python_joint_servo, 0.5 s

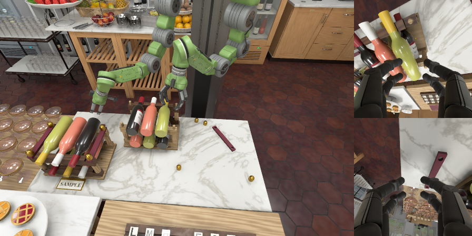R joints 6 18 21 68 114 113 94, 605 -379 101, 15 -51 -85, 81 56 -19, 33, tips 18 -25 147, 18 24 147, -18 24 147, -18 -24 146. L joints -17 -18 78 71 114 155 46, 498 68 250, 26 -8 -96, -7 99 -10, 44, tips 18 30 146, 18 -30 146, -18 -30 147, -18 30 147. Torso joints 744. Base. Camera 1026 396 809, -60 -34 -73, -50 87 0
right.servo_j([0.109, 0.307, 0.374, 1.183, 1.985, 1.970, 1.646])
right.gripper.move(0.033)
right.move_thumb(0.018, -0.025, 0.147)
right.move_index(0.018, 0.024, 0.147)
right.move_middle(-0.018, 0.024, 0.147)
right.move_ring(-0.018, -0.024, 0.146)
left.servo_j([-0.302, -0.309, 1.361, 1.238, 1.992, 2.699, 0.804])
left.gripper.move(0.044)
left.move_thumb(0.018, 0.030, 0.146)
left.move_index(0.018, -0.030, 0.146)
left.move_middle(-0.018, -0.030, 0.147)
left.move_ring(-0.018, 0.030, 0.147)
torso.move(0.744)
base.move(0.000, 0.000, 0.000)

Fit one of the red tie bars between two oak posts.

right.servo_j([0.103, 0.480, 0.188, 1.031, 2.215, 1.649, 2.021])
right.move_ring(-0.018, -0.024, 0.147)
left.servo_j([-0.303, -0.310, 1.363, 1.239, 1.991, 2.700, 0.804])
left.move_index(0.018, -0.030, 0.147)
left.move_middle(-0.018, -0.031, 0.147)
left.move_ring(-0.018, 0.031, 0.147)
